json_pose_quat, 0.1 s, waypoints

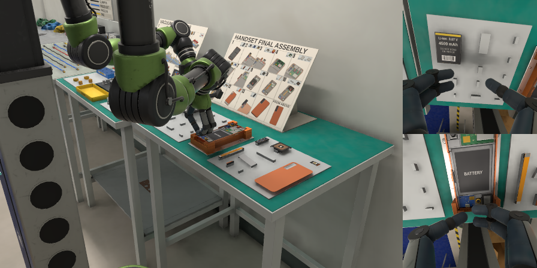R 372 9 48, 0 0 -100, 0 -100 0, 7, tips 0 -12 130, 12 12 131, -12 12 131. L 484 212 78, 0 0 -100, 0 -100 0, 51, tips 0 35 132, 12 -34 133, -12 -34 133. Base. Camera -229 -817 527, 54 73 -43, 80 -60 -2
{"right": {"position": [0.372, 0.009, 0.048], "rotation": [0.001, 1.000, 0.002, -0.001], "gripper": 0.007, "thumb": [0.000, -0.012, 0.130], "index": [0.012, 0.012, 0.131], "middle": [-0.012, 0.012, 0.131]}, "left": {"position": [0.484, 0.212, 0.078], "rotation": [0.001, 1.000, 0.000, 0.000], "gripper": 0.051, "thumb": [0.000, 0.035, 0.132], "index": [0.012, -0.034, 0.133], "middle": [-0.012, -0.034, 0.133]}, "base": [0.000, 0.000, 0.000]}

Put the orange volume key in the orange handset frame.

{"right": {"position": [0.371, -0.017, 0.047], "rotation": [0.001, 1.000, 0.006, 0.000], "index": [0.012, 0.013, 0.131], "middle": [-0.012, 0.013, 0.130]}, "left": {"position": [0.483, 0.212, 0.078], "rotation": [-0.001, 1.000, 0.000, 0.000], "thumb": [0.000, 0.035, 0.131]}}
